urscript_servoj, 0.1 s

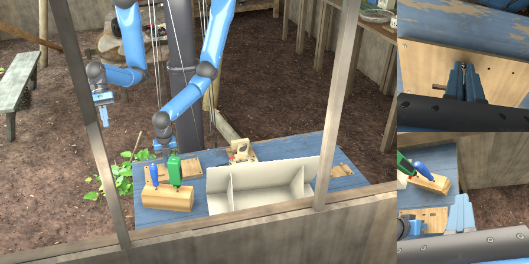R joints 26 -7 130 25 -86 149, 483 -303 1115, 68 15 -72, 21 -98 0, 0. L joints -42 20 60 0 -80 51, 425 -97 854, 0 0 -100, -15 99 0, 8. Torso joints 833. Base. Camera 1677 48 1854, -83 0 -56, 5 100 -7
servoj([0.4451, -0.1230, 2.2730, 0.4406, -1.5014, 2.6050]) # right
rq_move(255) # right
servoj([-0.7350, 0.3471, 1.0510, 0.0003, -1.3936, 0.8851]) # left
rq_move(234) # left
set_torso([0.833])
set_base([0.000, 0.000, 0.0000])

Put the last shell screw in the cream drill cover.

servoj([-0.7349, 0.3471, 1.0501, 0.0005, -1.3929, 0.8848]) # left
rq_move(255) # left
set_base([0.000, 0.000, 0.0001])
